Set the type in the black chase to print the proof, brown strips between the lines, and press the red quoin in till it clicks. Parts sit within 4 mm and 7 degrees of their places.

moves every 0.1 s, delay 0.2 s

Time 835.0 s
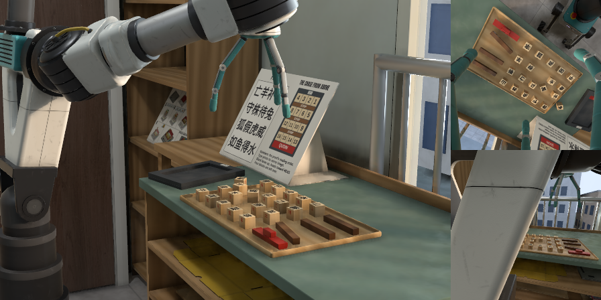C513 R517555610500600500447500585175t500404700i583548700m417548700e511498523

R498499500
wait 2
R499500501e499499497
Re499496497
Re498493497
Re498491496
Re497490496
Re497488496
R498500500e497487496
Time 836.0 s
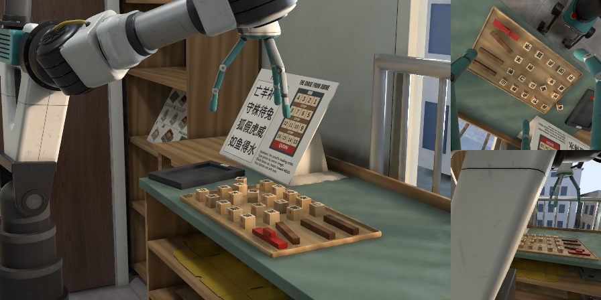C513 R517556611500600500447500585175t500404700i583548700m417548700e510495523

Re497485496
Re498485496
Re498484496
Re498483497
Re498483497
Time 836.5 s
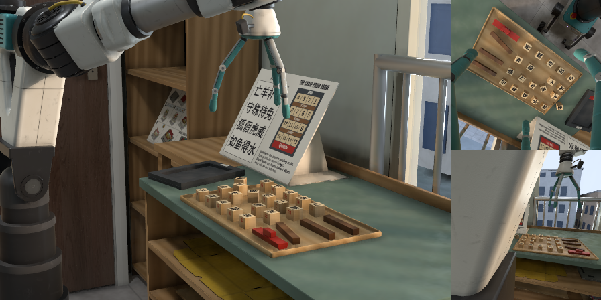C513 R517556610500600500447500585175t500404700i583548700m417548700e509489522

Re498484497
Re499486497
Re499485497
Re499484498
Re499485498
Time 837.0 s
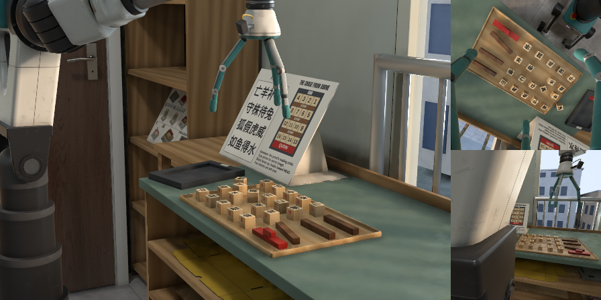C513 R517556611500600500447500585175t500404700i583548700m417548700e509481522

Re500487498
Re500485498
R498498500e500484498
Re500484499
Re501485499
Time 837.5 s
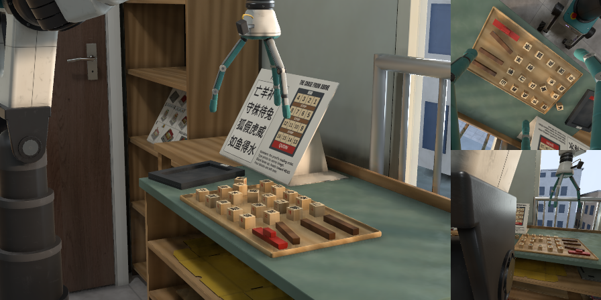C513 R517556611500600500447500585175t500404700i583548700m417548700e509474523

R499498501e501487499
Re500489498
Re500494498
R498498500
hold
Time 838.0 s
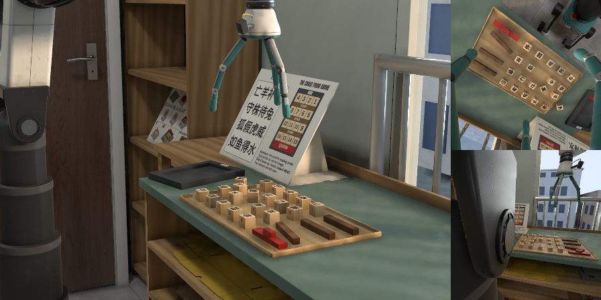C513 R517556611500600500447500585175t500404700i583548700m417548700e510467524

hold
hold
hold
B501505500
B505518500
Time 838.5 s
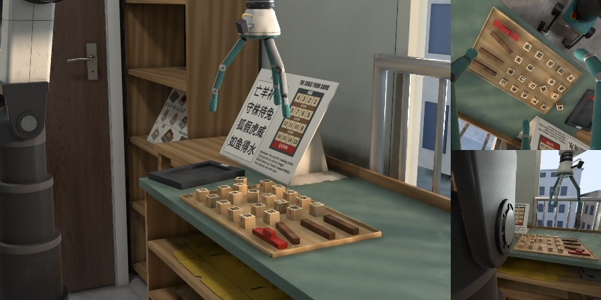C513 R517556611500600500447500585175t500404700i583548700m417548700e510466524

B509532500
B511541500
B510539500
B508526500
hold
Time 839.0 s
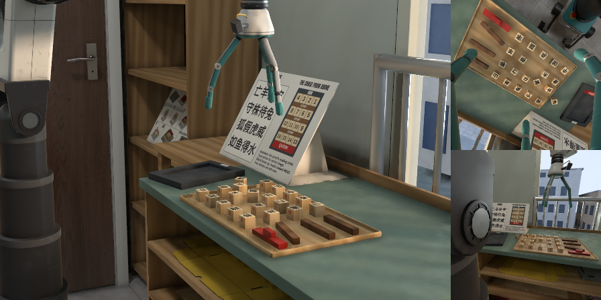C513 R513556624500600500447500585175t500404700i583548700m417548700e507466537

hold
hold
hold
hold
hold
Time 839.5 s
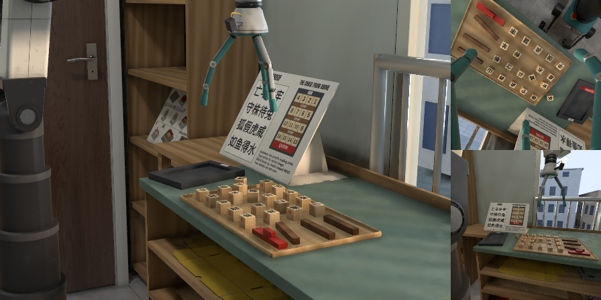C513 R512555627500600500447500585175t500404700i583548700m417548700e504467540

hold
hold
hold
hold
hold
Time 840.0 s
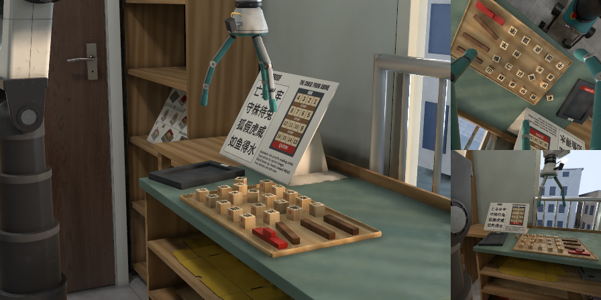C513 R511555629500600500447500585175t500404700i583548700m417548700e505466542

R506493483500493500500t500504500i496498500m504498500 B500500500
R513488467500485500500t500510500i491495500m509495500
R519483454500480500500t500512500i490494500m510494500
R519483452500479500500t500511500i491494500m509494500
R514487465500485499500t500504500i499500500m501500500
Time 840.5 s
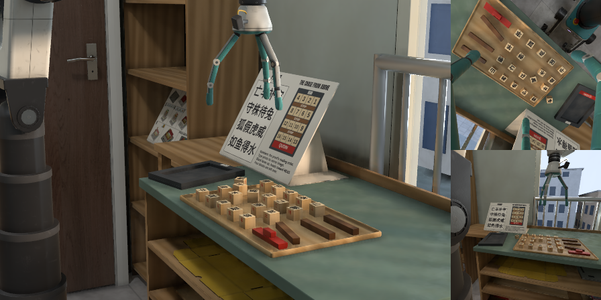C513 R514553622500600500439500579164t500411700i576544700m424544700e503467537

Rt500514502i483490503m517490503
Rt500501500i499500500m501500500
R499498501499499500500t500503499i498499499m502499499
Rt500503499i497498499m503498499
Rt500526501i468482501m532482501
